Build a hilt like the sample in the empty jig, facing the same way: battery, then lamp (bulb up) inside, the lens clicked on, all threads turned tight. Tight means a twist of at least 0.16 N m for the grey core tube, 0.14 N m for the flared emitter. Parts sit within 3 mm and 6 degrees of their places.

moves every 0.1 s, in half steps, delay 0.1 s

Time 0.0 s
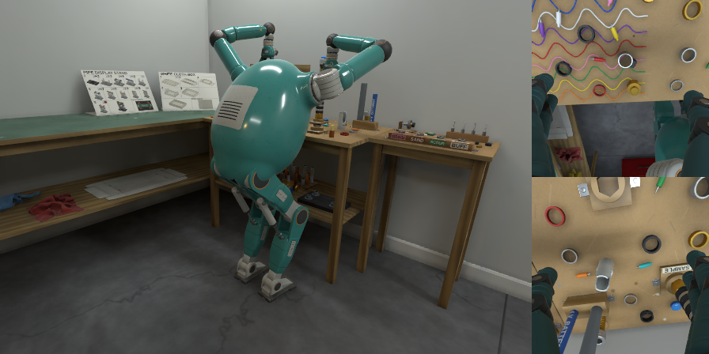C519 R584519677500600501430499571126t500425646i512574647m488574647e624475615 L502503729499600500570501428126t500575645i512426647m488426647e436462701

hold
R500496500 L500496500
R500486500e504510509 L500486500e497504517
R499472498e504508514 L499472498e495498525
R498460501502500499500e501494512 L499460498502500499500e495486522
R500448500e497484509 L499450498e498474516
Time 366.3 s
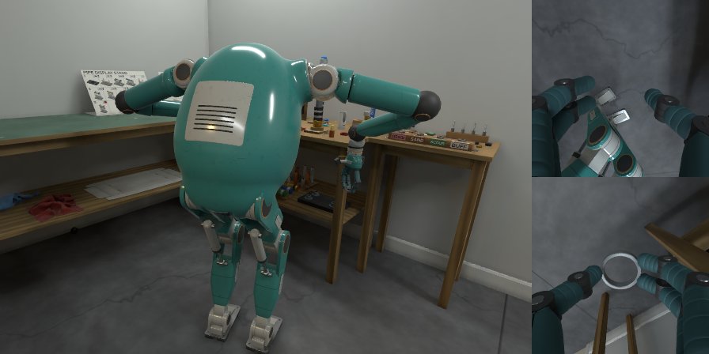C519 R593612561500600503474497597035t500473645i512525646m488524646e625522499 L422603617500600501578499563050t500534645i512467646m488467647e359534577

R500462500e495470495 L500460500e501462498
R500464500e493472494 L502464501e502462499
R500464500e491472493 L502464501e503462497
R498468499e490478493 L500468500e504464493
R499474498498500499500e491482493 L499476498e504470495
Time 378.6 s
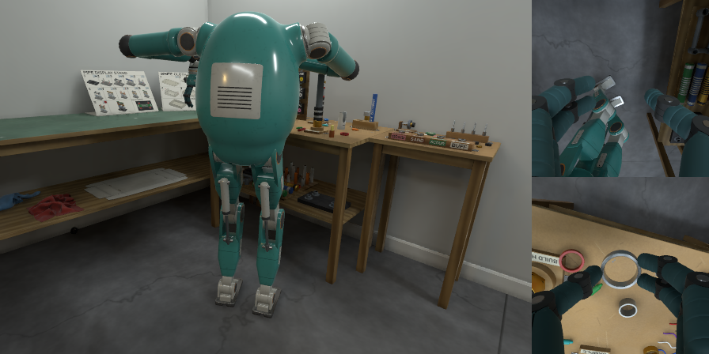C519 R526542658498600501407497537035t500473645i512525646m488524646e595495628 L410542665500600501568499573050t500534645i512467646m488467647e351479619

B504501502
B505501502
B505501502
B505501501
B505501501
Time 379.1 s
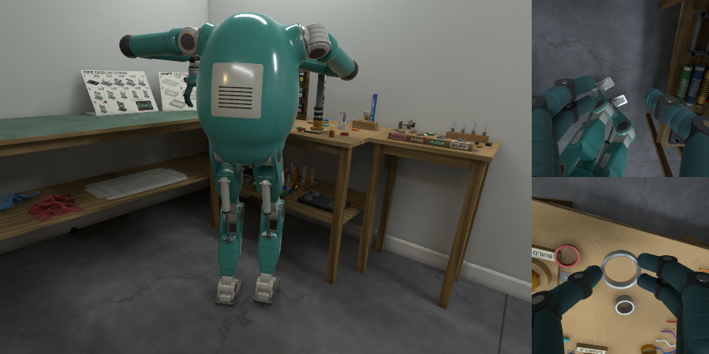C519 R525542661498600501407497537035t500473645i512525646m488524646e595495632 L410542667500600500568499573050t500534645i512467646m488467647e351479620

B505501501
B505501502
B505501502
B506501502
B506501502
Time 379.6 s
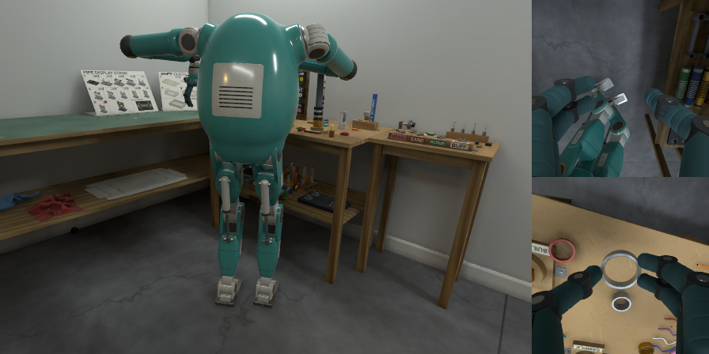C519 R525542664498600501407497536035t500473645i512525646m488524646e595495635 L409542669500600501568499574050t500534645i512467646m488467647e351479622

B505502502
B505502501
B505501501
B505501502
B505501502
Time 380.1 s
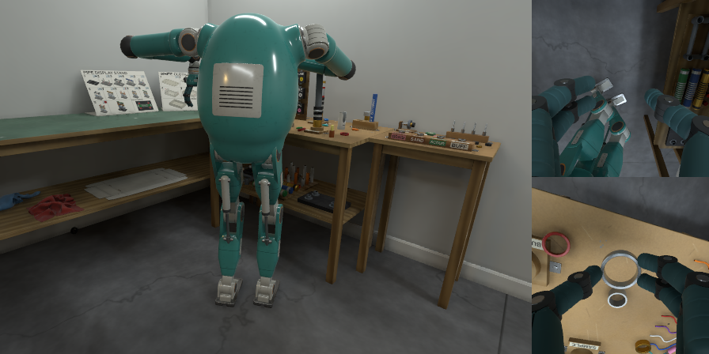C519 R524542667498600501407497536035t500473645i512525646m488524646e594495639 L408543671500600500567499574050t500534645i512467646m488467647e351479625

R501500501 B498500499
B490498497
B487498496
R501500493
hold
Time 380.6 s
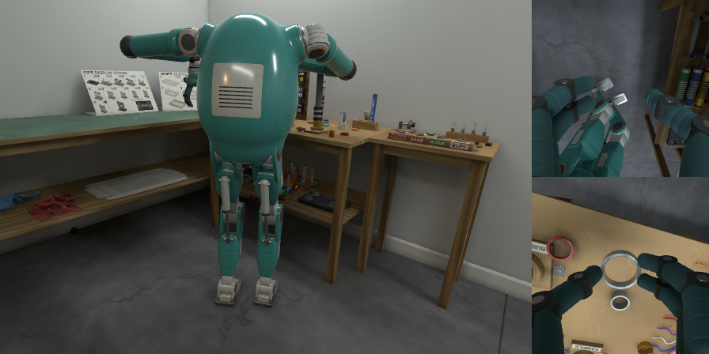C519 R525542663498600501407497536035t500473645i512525646m488524646e594495636 L409542668500600501568499574050t500534645i512467646m488467647e351479623

hold
hold
hold
R501500496
hold
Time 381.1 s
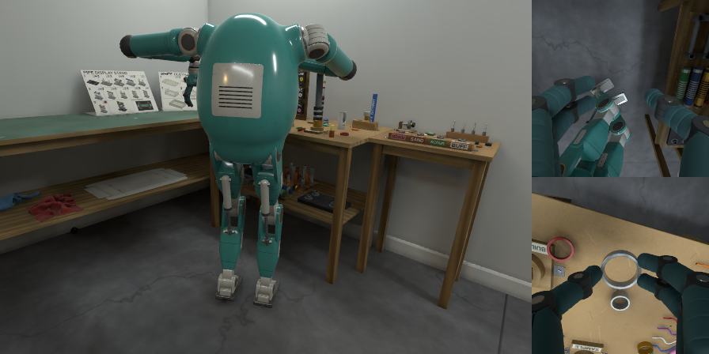C519 R524542664498600501407497536035t500473645i512525646m488524646e594495636 L409542669500600501568499574050t500534645i512467646m488467647e351479623

hold
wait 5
L500500500
hold
Re506474505
Re511440512
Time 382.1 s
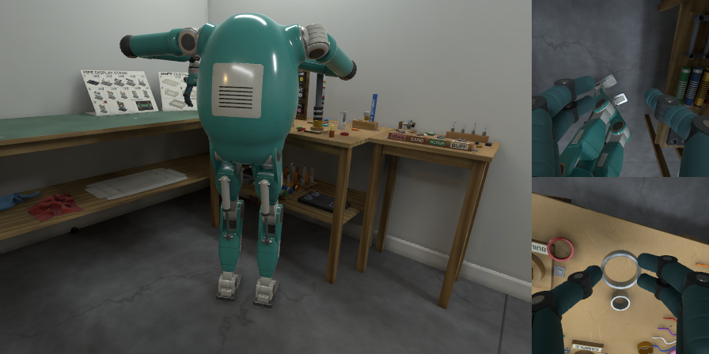C519 R524542664497600501407497536035t500473645i512525646m488524646e594495636 L409542669500600501568499574050t500534645i512467646m488467647e351479623

Re509422514
Re505422512
Re501422511
Re496424510
R501498501e492424509
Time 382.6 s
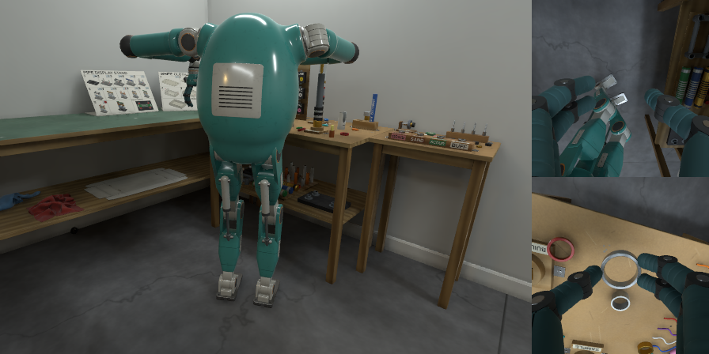C519 R524542664498600501407497536035t500473645i512525646m488524646e596477639 L409542669500600500568499574050t500534645i512467646m488467647e351479623

Re486424509
Re482426508
Re476428506
Re472430505
Re466430505
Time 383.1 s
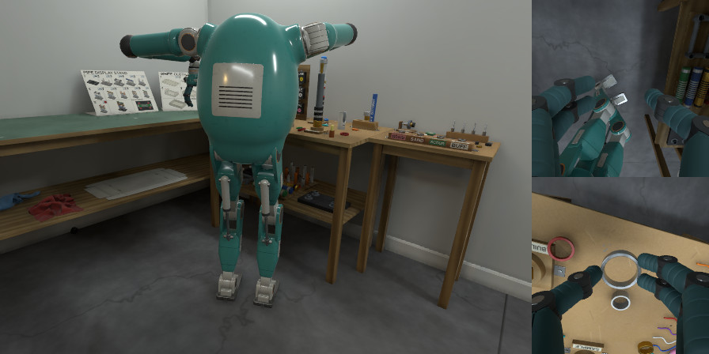C519 R524542664498600501407497536035t500473645i512525646m488524646e592457641 L409542669500600501568499574050t500534645i512467646m488467647e351479623

Re466438505
R501500501
hold
hold
hold
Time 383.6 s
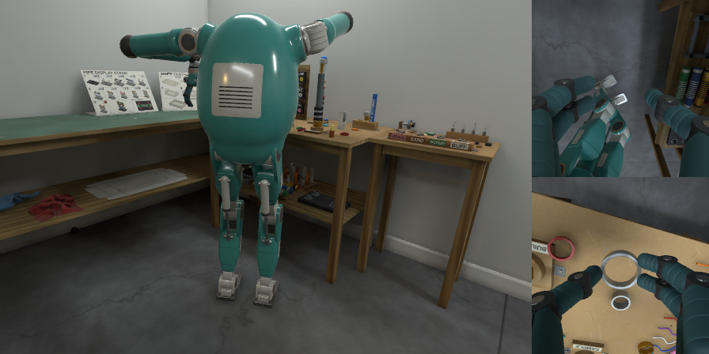C519 R524542664497600501407497536035t500473645i512525646m488524646e586445642 L409542669500600500568499574050t500534645i512467646m488467647e351479623

hold
R508508521500502500500e497502503
R518516543500504500500
R523524558500508500500
R527526566500510500500
R528528571500510500500
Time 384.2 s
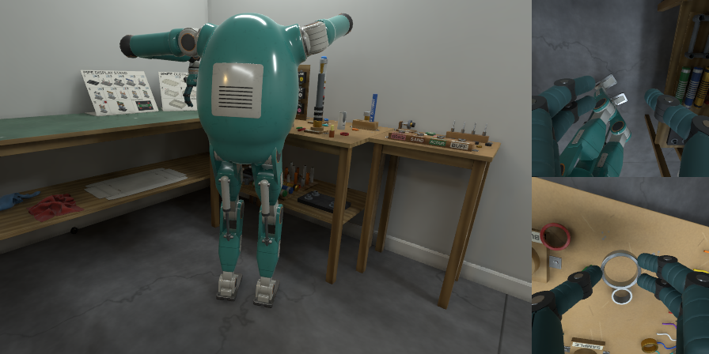C519 R528545672497600501408497539035t500473645i512525646m488524646e586448643 L409542669500600501568499574050t500534645i512467646m488467647e351479623

R529530573501512499500
R528532571501512499500e487532515
R527536564501510501500e485532514
R520540547501508501500
R511540526
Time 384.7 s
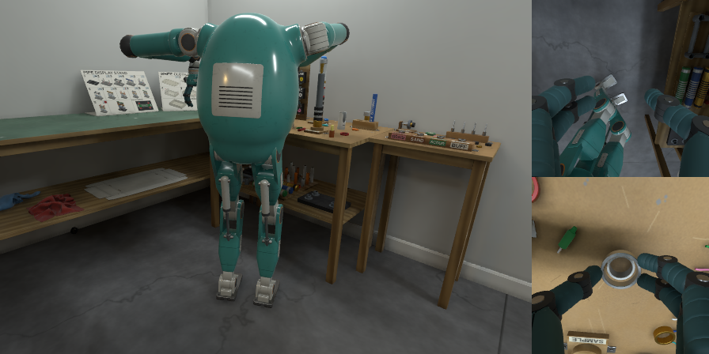C519 R535553690497600501412497548035t500473645i512525646m488524646e584457646 L409542669500600501568499574050t500534645i512467646m488467647e351479623

R505526512
R502508504
hold
hold
R501510499500500497500
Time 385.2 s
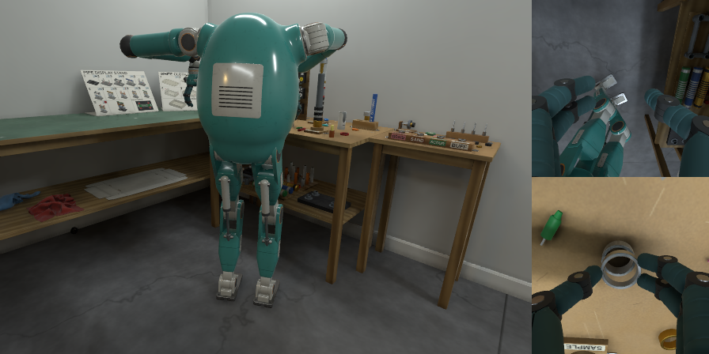C519 R537559694497600501413497550035t500473645i512525646m488524646e582461648 L409542669500600501568499574050t500534645i512467646m488467647e351479623

R503520497500500494500
R501522496
R500516500t500506499i500494499m500495499
R500510500t500502500i500498500m500498500
Rt500499500i500501500m500501500
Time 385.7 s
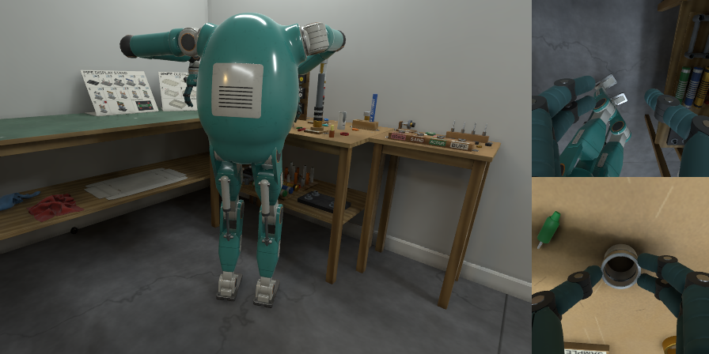C519 R537563694500600501413499550035t500473645i512525646m488524646e581463648 L409542669500600500568499574050t500534645i512467646m488467647e351479623

Rt500498500i500502500m500502500
Rt500497500i500504500m500504500
Rt500496500i500505500m500505500
Rt500494500i500508500m500507500
Rm500506500
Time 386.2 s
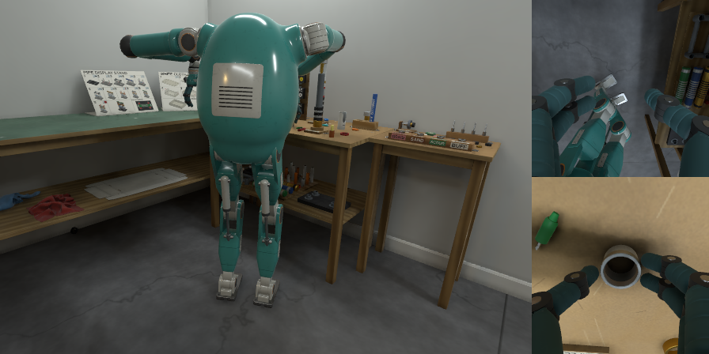C519 R537563694500600501413499550044t500468646i512530647m488529646e581464649 L409542669500600500568499574050t500534645i512467646m488467647e351479623

hold
Rm500503500
R500496500t500499500 L504500501t500503500i500497500m500497500
R500480500 L523502504500502500500
R501462501 L549504508501506501500t500503500
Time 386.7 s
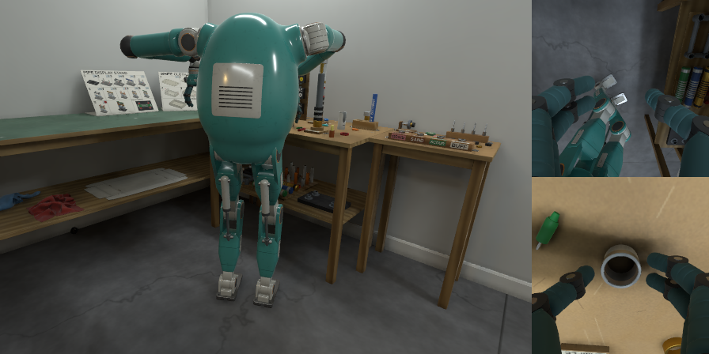C519 R537563694500600501413499550053t500464646i512535646m488535646e581464649 L410542669500600501568499574052t500535645i512466646m488466647e351479623

R507452501 L573504514503516505500
R520450499500502500500 L587504516505526510500
R549450498500506500500e533464475 L583504515506530511500
R576452498499510501500t500504500i500496500m500496501e545464465 L573502511508534512500e558522576
R591456497499516501500t500505500i500495500 L560502508509534511500e549496565
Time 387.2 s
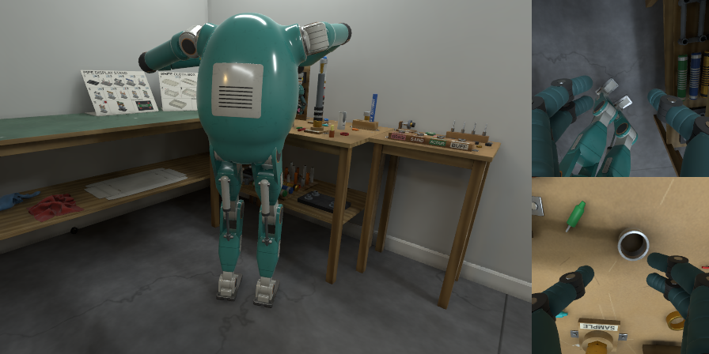C519 R544550694500600502415499552054t500464646i512535646m488535646e586456645 L429544673494600505581502559055t500537645i512464646m488464646e362494641

R595460496499522499500t500505500i500495500m500495500 L554502508509534511500e546490557
R599464497499526499500t500505500i500495500m500495500 L552504508510534509500e546492551
R600462498500528500500t500502500i500499500m500498500 L552502508510534509500e547492547
R600468493500528500500t500504499i500497500m500497500 L553506507510534509500e548502542
R600464493500528500500t500502500i500497500m500497500 L553502510512536508500e548496540
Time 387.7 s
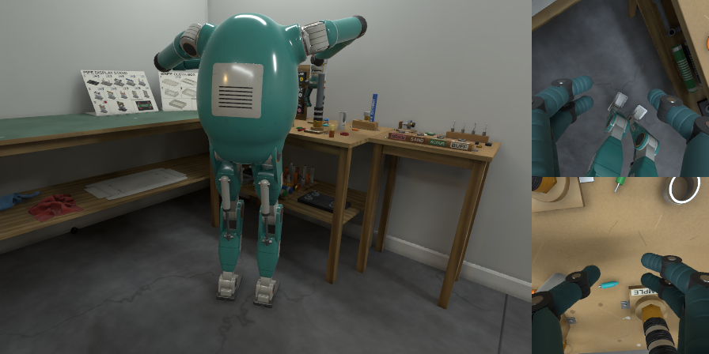C519 R570540693500600501428499569041t500471646i512529647m488529647e599450633 L443545675488598517595507531055t500537645i512464646m488464646e375493656

R598468488499528499500t500503499 L550502507513534506500e543490536
R598466486499528499500t500501500 L552502508513534506500e543496533
R594464479500526500500 L552502508512534505500
R596464470500528500500 L553504507513534503500
R591466461499528499500 L550504507514534502500
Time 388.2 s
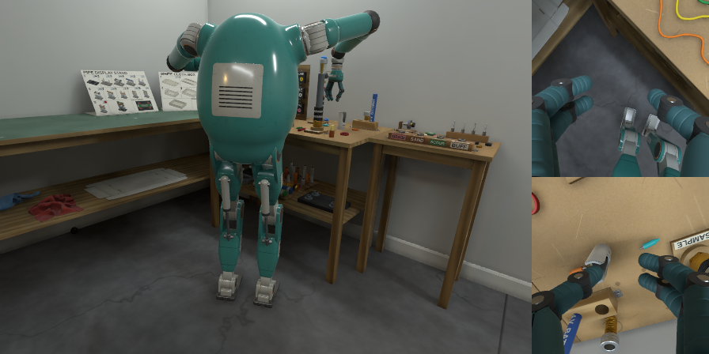C519 R596530688500600501448499585036t500473645i512526647m488526647e609447620 L457545678490594532599510501055t500537645i512464646m488464646e388493665

R588466452499528499500 L550504507514534502500
R585466450500526500500 L552504508514534502500
R583466448500526500500e521486443 L552504508514534502500
R585466447499528499500 L552502508514534499500
R583466448499526499500 L552504508515534498500
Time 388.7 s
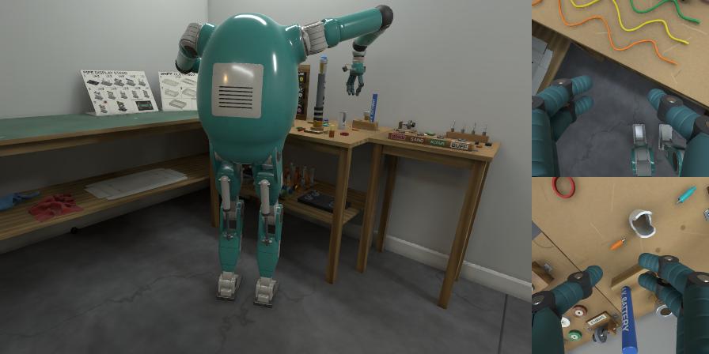C519 R620521675500600500471500596036t500473645i512526647m488526647e616444604 L471546681500589545595514471055t500537645i512464646m488464646e397494670

R583468448500520500500 L552504508515534498500
R579470450500514500500 L552504508514536496500
R561476461 L549504508512534495500
R542482473 L549504508512534495500
R520490486499502499500 L550504510514534494500
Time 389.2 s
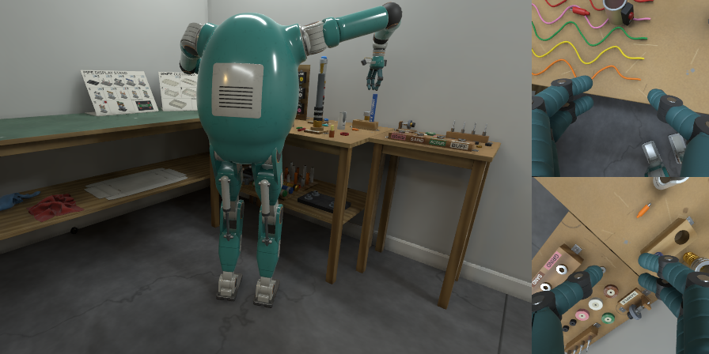C519 R639513663500600500485500599036t500473645i512526647m488526647e620444592 L485547683519582553582517445055t500537645i512464646m488464646e402495671

L552504511512536492500
R499500501500500500500 L552504511511536491500
L549504511511534491500e495512493
L549504511512534489500
L552504511511534488500
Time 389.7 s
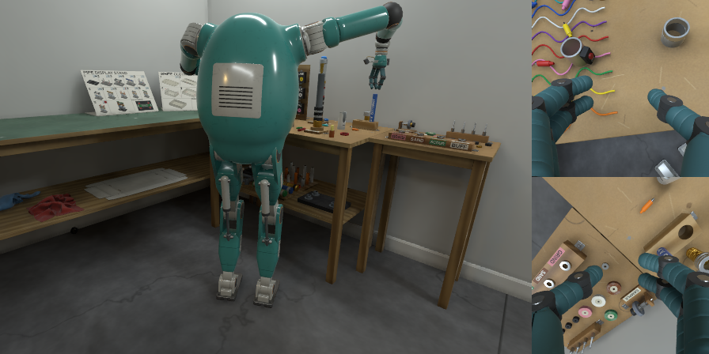C519 R641512662500600500485500599036t500473645i512526647m488526647e620444591 L499548686542574552562519424055t500537645i512464646m488464646e403496671

L552506511508534488500
L552506511508534488500
L552506511506534487500
L552506511505534486500
L557506514505534486500
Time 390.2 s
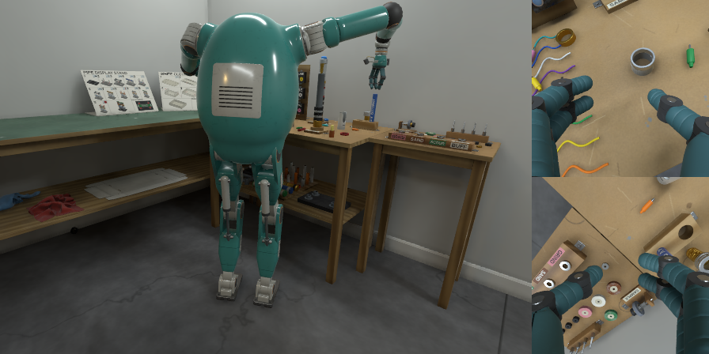C519 R641513662500600500485500599036t500473645i512526647m488526647e620444591 L514549689565564541538519409055t500537645i512464646m488464646e403497671

L565510515503534487500e530508508
L577514515502532489500e547518507
L585520516502528489500e564516509
L569522513502516491500
L543526509500508497500
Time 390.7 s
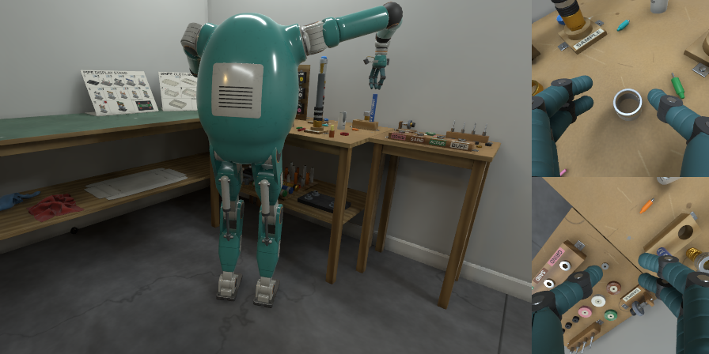C519 R641512662500600500485500599036t500473645i512526647m488526647e620444591 L533553693581555522513519403056t500537645i512464646m488464646e414499673

L519516503
hold
hold
L500500500
L500502500
L500514497t500496500i500503500m500503500
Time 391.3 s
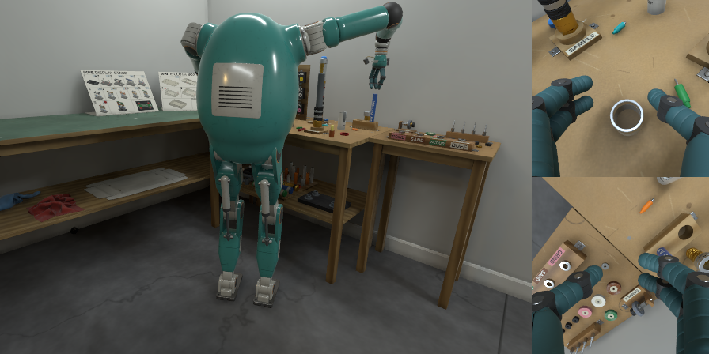C519 R641513662500600500485500599036t500473645i512526647m488526647e620444591 L537556694581555520512519403056t500537645i512464646m488464646e420500674

L497526495t500498500i500502500m500502500
L497532495t500497500i500503500m500503500
L497530497t500501500i500500501m500501500e496536483
L499526499i500499500
L500522500t500501500i500499500
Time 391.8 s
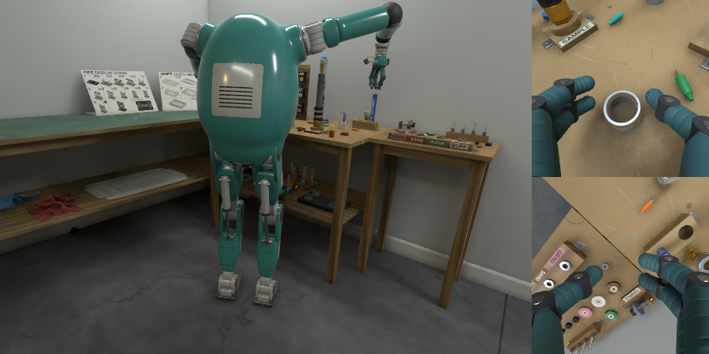C519 R641513662500600500485500599036t500473645i512526647m488526647e620444591 L536562693581555520512519403051t500534645i512467647m488467647e420505671

hold
L499506499
hold
L500500500
hold
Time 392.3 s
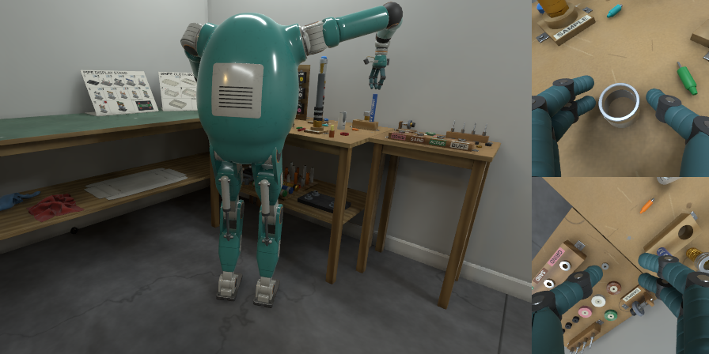C519 R641513662500600500485500599036t500473645i512526647m488526647e620444591 L536565693581555520512519403052t500535645i512466647m488467647e420508670

hold
hold
L501498501
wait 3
L499502499
Lt500496500i500504500m500504500
Lt500495500i500505500m500505500
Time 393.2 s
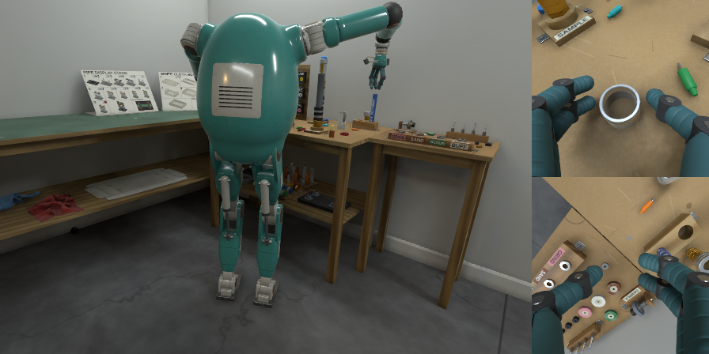C519 R641513662500600500485500599036t500473645i512526647m488526647e620444591 L536565693581555520512519403052t500535645i512466647m488467647e420508670

Li500505500m500505500
Lt500495500i500505500m500505500
Lt500495500i500505500m500505500
Lt500499500i500501500m500501500
Lt500496499i500503499m500503499
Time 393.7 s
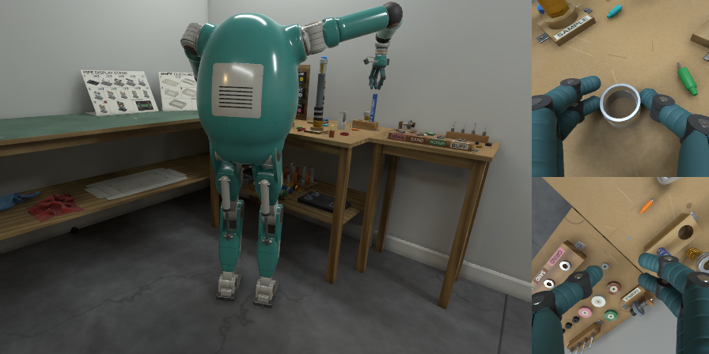C519 R641513662500600500485500599036t500473645i512526647m488526647e620444591 L536565693581555520512519403038t500528645i512473647m488473647e420508670

Lt500493498i500505498m500506498
L499498499t500491498i500506499m500507499
L499488499t500493498
L500476500t500493498i500504499m500509498
L500470503m500511498
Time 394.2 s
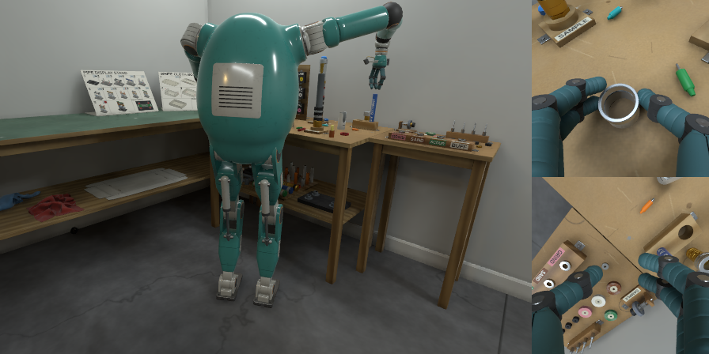C519 R641513662500600500485500599036t500473645i512526647m488526647e620444591 L536563692581555520512519403032t500525645i512479645m488473647e420507670

L500474500t500494499i500502500
L501482499
L500494500
Lm500508498
Lt500496499i500498500m500507498
Lt500497500i500497501m500506499
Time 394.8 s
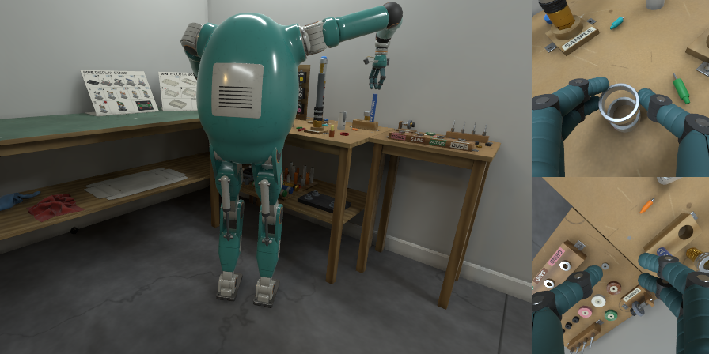C519 R641513662500600500485500599036t500473645i512526647m488526647e620444591 L536558693581555520512519403031t500526645i512481645m488473647e419504672

Lt500498500i500497501m500505499
Lt500499500i500497501
Lm500504499
hold
Li500499500
hold
Lt500497499m500505499
L499490499t500496499i500501500m500506499
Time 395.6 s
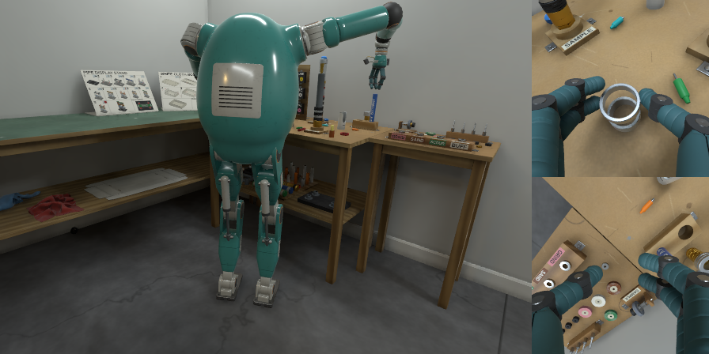C519 R641513662500600500485500599036t500473645i512526647m488526647e620444591 L536558693581555520512519403035t500527646i512477646m488474647e419504672

L499468499t500495499i500502500
L500442497
L501424496
L502416491t500497499m500505499
L503412487t500498500i500499500e494448516
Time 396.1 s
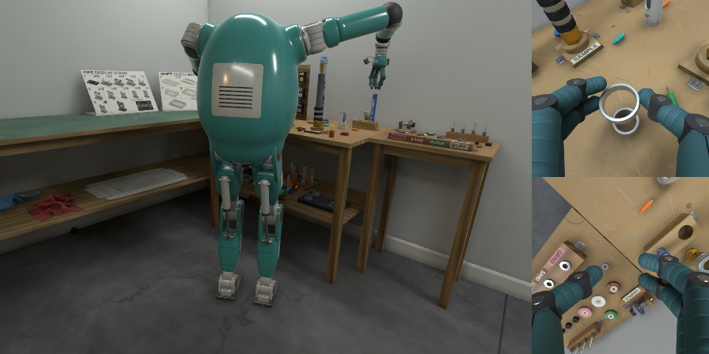C519 R641513662500600500485500599036t500473645i512526647m488526647e620444591 L536545692581555521512519403033t500526646i512478646m488473647e417498674

L504416480m500504499e497450513
L505418473t500499500i500498500e498454511
L505422464e501460508
L507428456m500503499e505468507
L511432446i500499500e513474506
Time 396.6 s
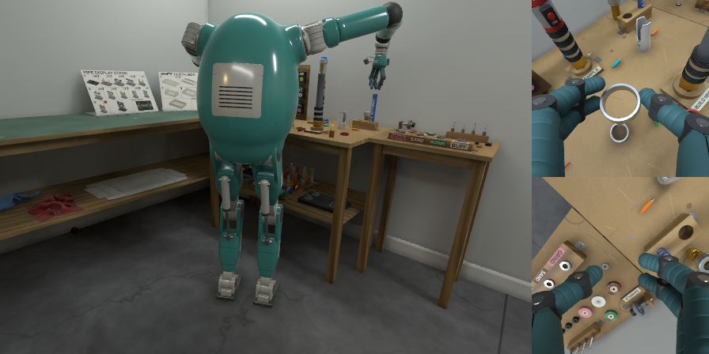C519 R641513662500600500485500599036t500473645i512526647m488526647e620444591 L537524685581555520512519403035t500527646i512477646m488474647e416486677

L515438438500500497500e522478506
L519444437t500497499i500501500m500504499
L525442439500500500500t500495499m500505499
L532444443i500502500m500506499
L541442448
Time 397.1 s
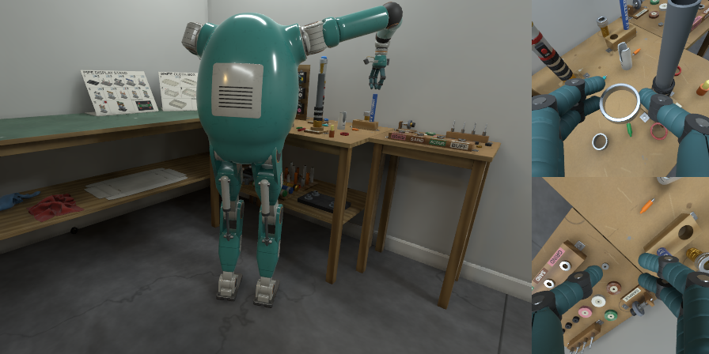C519 R641513662500600500485500599036t500473645i512526647m488526647e620444591 L542507669581554521512519403034t500527646i512477646m488474647e423479679

L548444455m500505499
L554444463t500497499
L562446469t500498499i500499500m500504499
L566450473
L565464475i500498500
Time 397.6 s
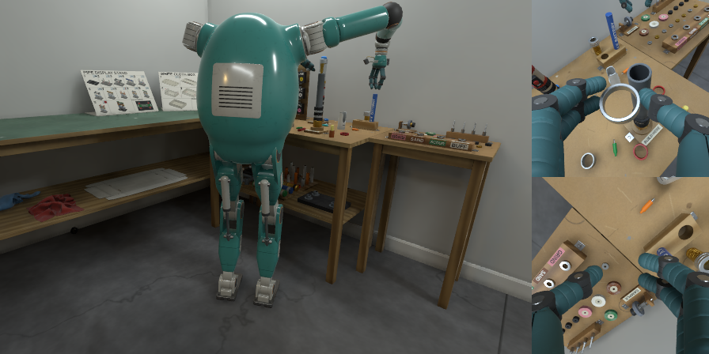C519 R641513662500600500485500599036t500473645i512526647m488526647e620444591 L557493658581555520512519403034t500527646i512478646m488474647e441470679

L562482478i500499500
L547506483t500495499i500502500m500506499
L526526491t500492498i500504499m500508498
R500500500 L511530496i500504499
Lt500494498i500502499
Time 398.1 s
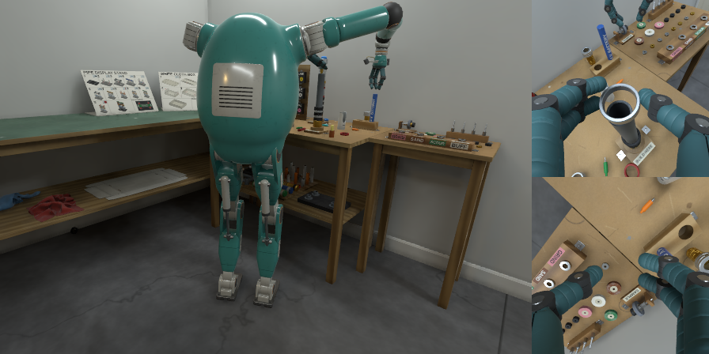C519 R641513662500600500485500599036t500473645i512526647m488526647e620444591 L569492654581555520512519403033t500526645i512479646m488474647e455468675

L500504500t500496499i500499500m500506499
Lt500497499
Lt500498500i500498501m500505499
L499502501i500498501
L496508504501500501500t500497499i500499500m500506498
L496512507503500503500m500505499
